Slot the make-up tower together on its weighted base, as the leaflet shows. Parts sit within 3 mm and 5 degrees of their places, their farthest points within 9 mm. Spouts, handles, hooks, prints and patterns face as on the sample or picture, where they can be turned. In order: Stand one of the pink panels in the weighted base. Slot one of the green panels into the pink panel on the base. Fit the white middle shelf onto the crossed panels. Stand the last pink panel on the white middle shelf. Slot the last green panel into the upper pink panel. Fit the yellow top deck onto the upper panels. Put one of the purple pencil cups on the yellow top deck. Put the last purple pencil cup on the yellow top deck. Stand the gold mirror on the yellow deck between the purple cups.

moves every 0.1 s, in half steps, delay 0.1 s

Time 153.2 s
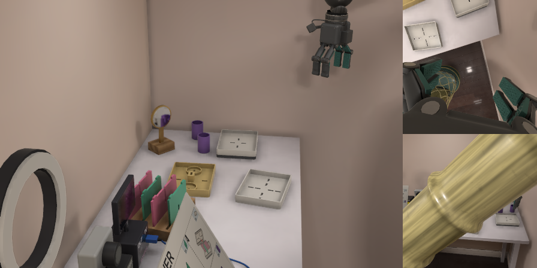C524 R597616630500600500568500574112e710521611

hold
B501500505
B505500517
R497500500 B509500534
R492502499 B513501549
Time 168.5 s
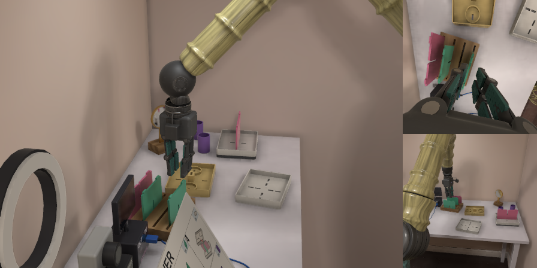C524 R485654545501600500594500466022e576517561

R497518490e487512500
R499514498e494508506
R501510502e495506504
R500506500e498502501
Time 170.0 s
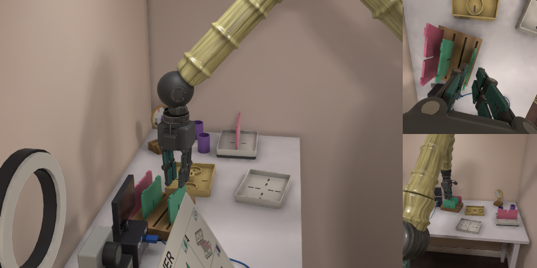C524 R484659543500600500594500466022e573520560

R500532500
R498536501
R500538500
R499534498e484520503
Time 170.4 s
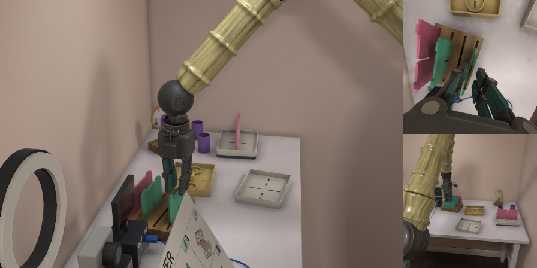C524 R484665543500600500594500466022e570523559

R499526498e489516504
R500518500500500500478e492510501
R502510499e494504500
Re498502501
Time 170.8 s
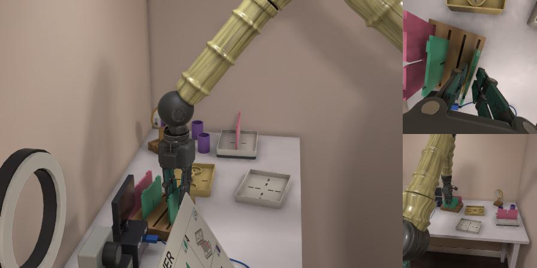C524 R484671543500600500594500466020e567527559

hold
R500500500
hold
hold
hold
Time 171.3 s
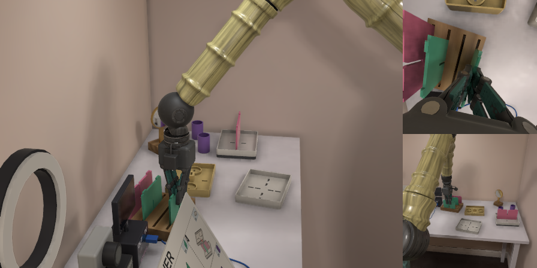C524 R484672543500600500594500466004e567527559

hold
R500486500
R500472500
R503458501
R505450509
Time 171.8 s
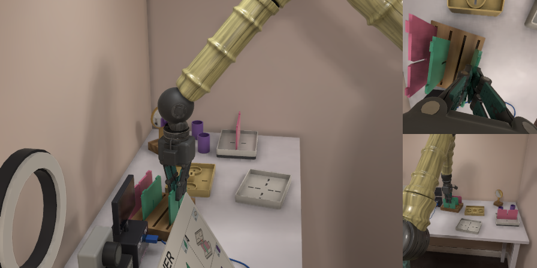C524 R484668543500600500594500466004e568525559

R513448534500504500500e535470524
R526452561500510500500e544470538
R535460583500518500500e548470544
R539466595499524498500e547474542
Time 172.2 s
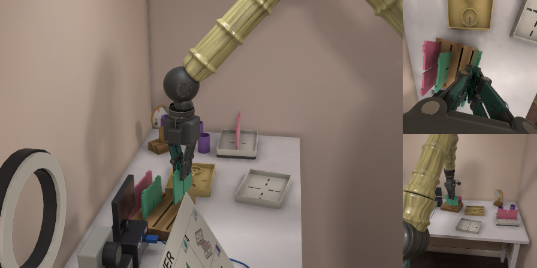C524 R488657553500600500592500461004e576519564

R538470593499530498500e544476534
R538476593502536499500e540478527
R537476591502538499500
R537478591500538500500
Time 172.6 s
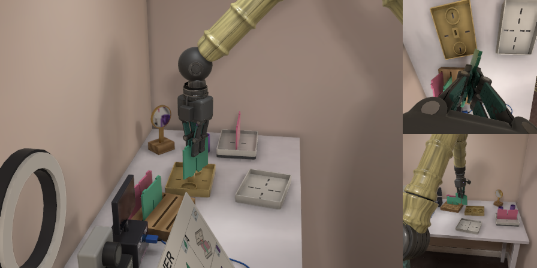C524 R496651574500600500580500440004e586513572

R538480593500538500500e534486523
R539482595501538497500e533490523
R538480593501538497500e530490522
R536480592502538499500e528490521
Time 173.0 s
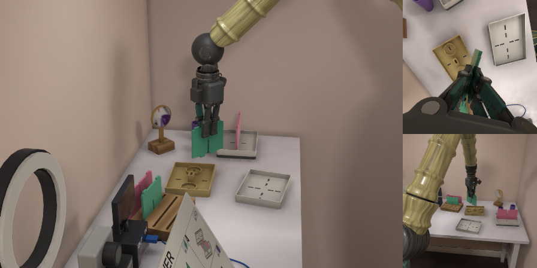C524 R505647594501600499560499420004e594510578

R536480592502536499500
R537482591500536500500
R538482593500538500500
R537482591502538499500e523498520
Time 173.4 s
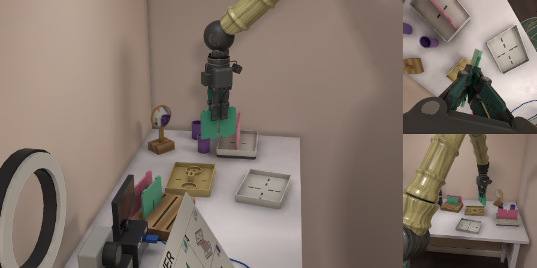C524 R513643615500600499534499406004e600508583

R536482592502536499500
R536482592502536499500
R539484595502536499500e516504522
R538488593502534499500
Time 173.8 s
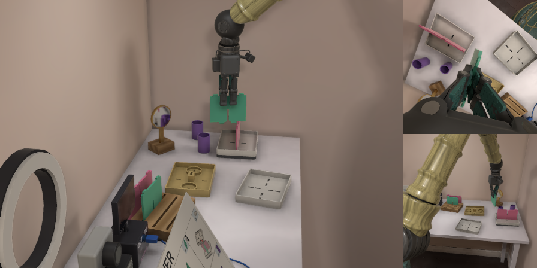C524 R521639635500600500507500400004e605508588

R538492593500528500500
R534498588500520500500e513514536
R529508571502512499500e511516534
R521516552
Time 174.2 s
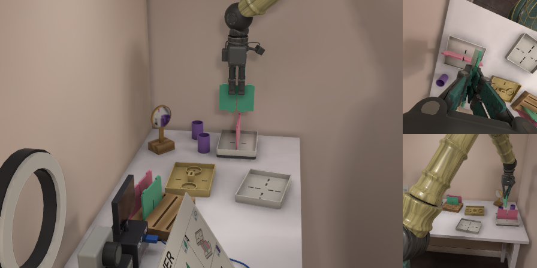C524 R529638655500600499488499401004e608511595

R511522528502502499500
R503520510
R502516499
R501508496
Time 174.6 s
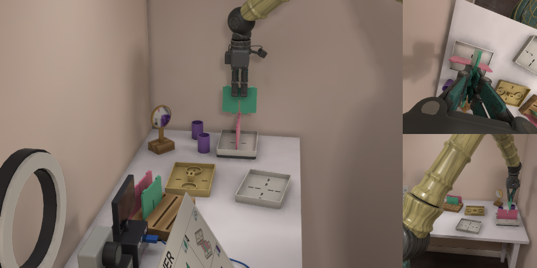C524 R531643661501600500486500401004e608514599

R499504498
hold
hold
hold
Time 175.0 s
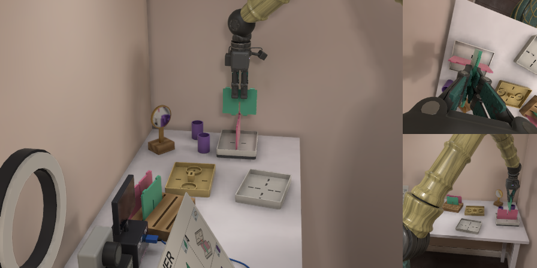C524 R531644661500600500486500401004e608515600

hold
hold
R499498496
hold
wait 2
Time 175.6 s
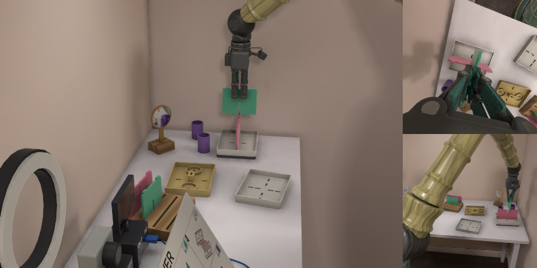C524 R531644661500600500486500401004e607515599

R499506496
R498512494500498500500
R498516494
R499518496
R499520498
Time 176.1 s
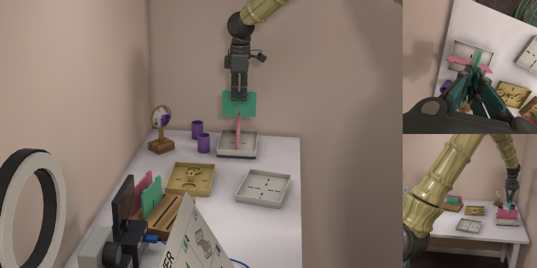C524 R531646660501600500487500401004e606515600

R500520500
R500518500
R499518498e499510511
R499522498
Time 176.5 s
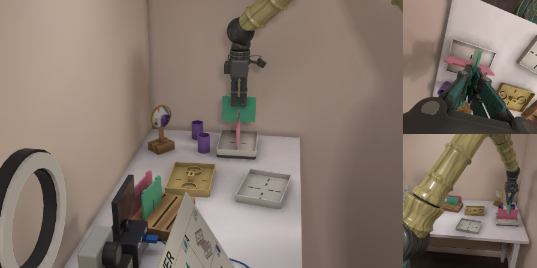C524 R531651660501600500487500401004e605517601

R500528500
R500534500
R500536500
R502538499
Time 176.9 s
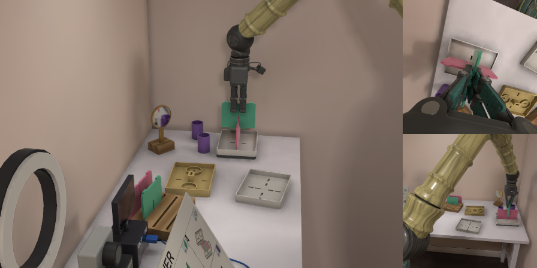C524 R530657660501600500487500401004e603520603

R502540499
R500538500
R500534500
R499526498e495514512
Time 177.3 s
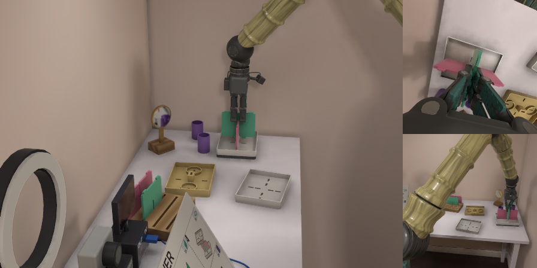C524 R530665660501600500487500401004e599525605

R501520497
R502520499
R499520498
R499512498
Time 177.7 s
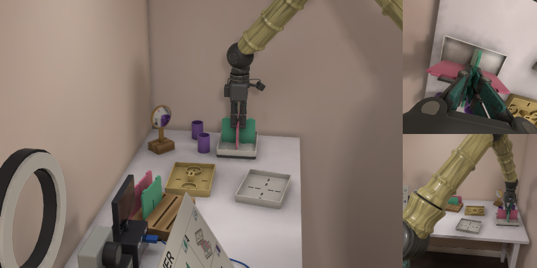C524 R531670660500600500487500401004e598527607

hold
hold
R500506500
R500502500500500500516
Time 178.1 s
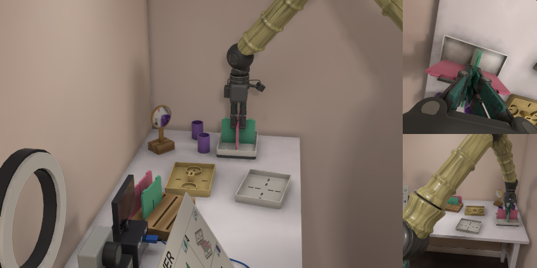C524 R531670660500600500487500401004e598527607

hold
hold
R499496498
R499494498
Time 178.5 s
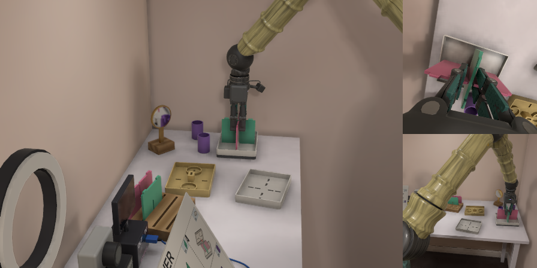C524 R531671660500600500487500401022e598528607

R499484498
R499470498
R501454497
R503446495e524472488
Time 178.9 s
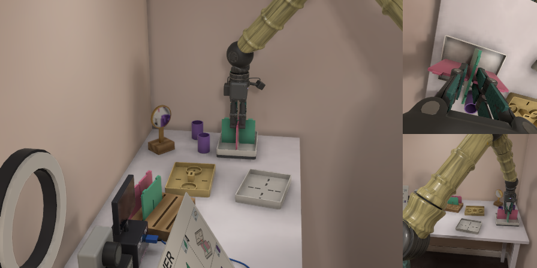C524 R530668660500600500487500401022e599526606

R506450473500494500500
R511462448500488500540
R513478422500472500540
R517494402499454498540e528466476
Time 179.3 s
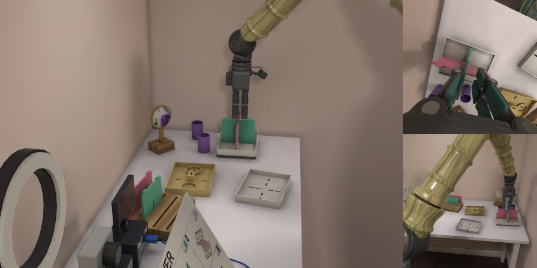C524 R532658654500600500492500400024e604518601

R520506397499444498540e529472485
R520512399499440498527e526478490
R518516398500438500500
R518518398498438501500
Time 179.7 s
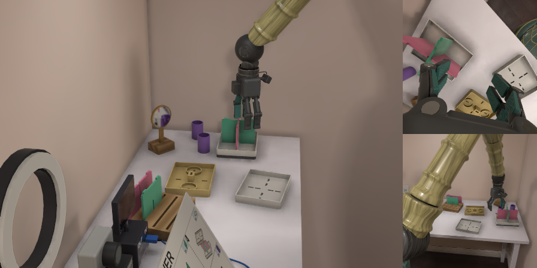C524 R536658633500600501531501405093e610511596

R518520398497438499500
R520522399499438498500e505494496
R519524402500438500500
R518526404498440501500
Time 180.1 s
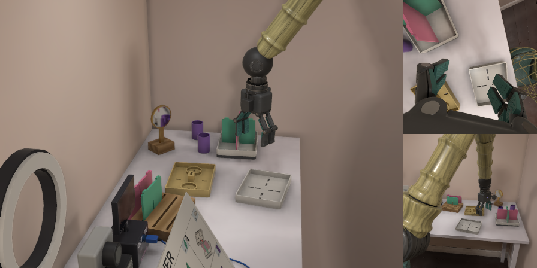C524 R540662613500600501567500426092e611508593

R518530410497450499500
R513532422497462499500
R510532440498476501500e473508488
R507532458500488500500e471512488
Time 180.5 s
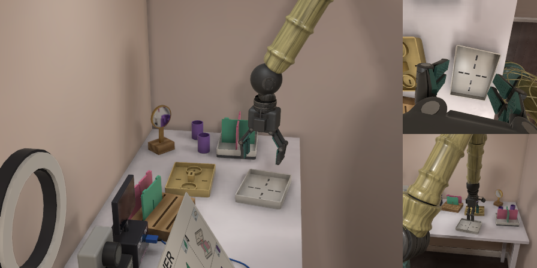C524 R544669591500600500593500462092e607508590

R503528478e475512493
R501522491e479512500
R501516497498500501500e486508502
R500510500e492506502
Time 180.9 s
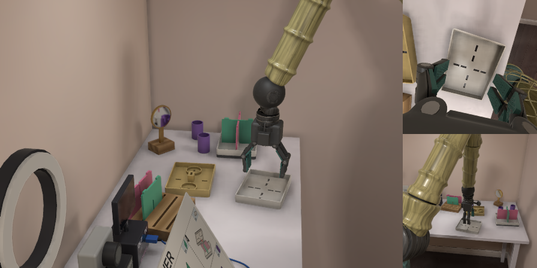C524 R545675585500600501595500468092e601510587

hold
R500500500
hold
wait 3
R498508501
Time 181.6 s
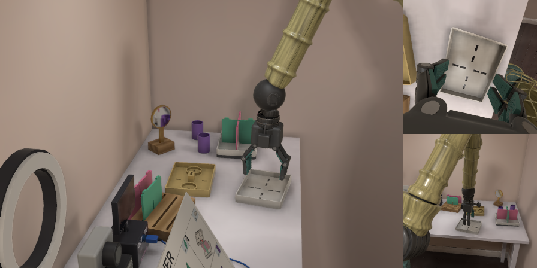C524 R545677585500600500595500468092e600511588

R498520501
R499532498
R499536498
R500534500
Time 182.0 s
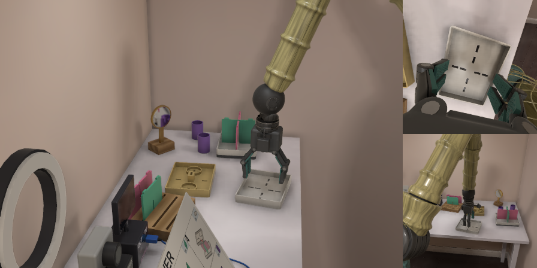C524 R545681585500600500595500468092e597514587

R501532502
R500524500
R501516497
R499506498
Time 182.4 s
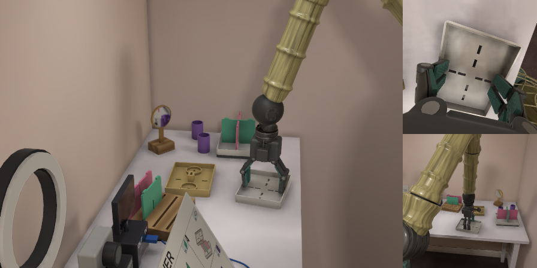C524 R545688585500600500595500468092e590518587

R500502500500500500520
R500502500
hold
R500500500
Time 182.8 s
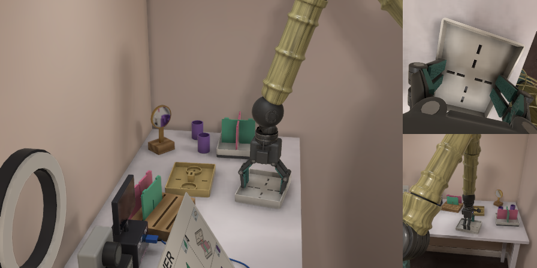C524 R545689585500600500595500468106e589519587

hold
hold
R499486498e514492504
R499468498e529480505
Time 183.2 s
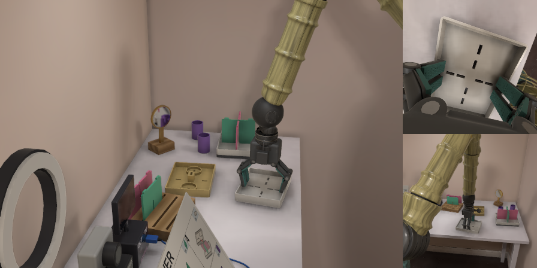C524 R545689585500600500595500468109e589519587

R501444504e549468508
R501426510500498500500e568460514
R495414525500496500500e584462526
R493408542500494500500e591468534
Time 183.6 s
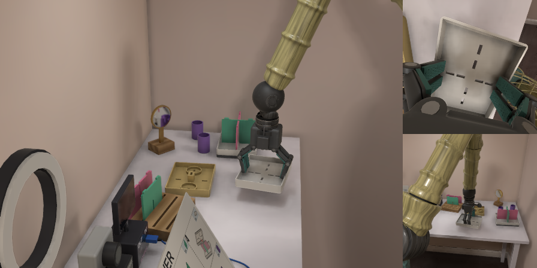C524 R545676587500600500595500469109e599512589

R488416562500494500500e588482545
R486428576500494500500e575496550
R484446587499492498500e558510551
R482458594502492499500e546518551
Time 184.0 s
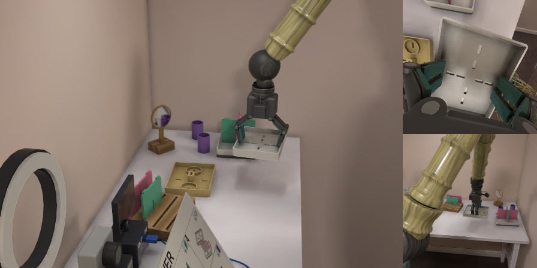C524 R542659601500600500596500474109e618508598

R481470598502492499500
R480480601500492500500
R480488603500494500500e518536549
R480490603502494499500e513538546
